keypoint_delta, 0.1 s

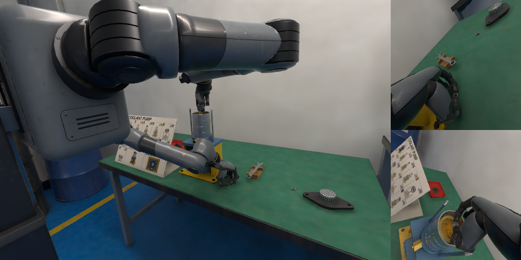R 17 151 842, 1 100 -1, -3 1 100, 0, tips 17 35 107, 25 59 108, 6 44 66, -13 42 59. L 106 457 702, 0 100 1, -85 1 -53, 1, tips 18 -33 107, 25 -56 109, 6 -45 63, -14 -42 57. Base. Camera 456, -2 27 96, 100 8 0

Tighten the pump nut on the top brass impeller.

R501502499488501498510500503t502507497i500494497m500501498r500500498 L500502501503499501496499497t501493498i499508496m500500500r500501500
